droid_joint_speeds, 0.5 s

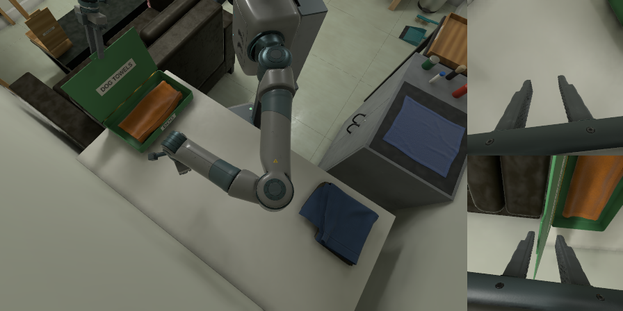R joints 87 40 -76 95 -95 74 16, 722 -147 321, 32 35 -88, -64 77 8, 37. L joints 87 76 -94 124 -97 78 -121, 479 404 188, 9 -6 -99, 17 -98 7, 46. Torso joints 780. Base. Camera 366 726 1112, -11 -32 -94, -97 26 3

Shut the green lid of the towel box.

[0.10, -0.09, -0.12, 0.31, -0.23, 0.08, 0.39, 0.71, 0.00, 0.00, 0.00, 0.00, 0.00, 0.00, 0.00, 0.64, -0.001, 0.000, 0.000, 0.000]
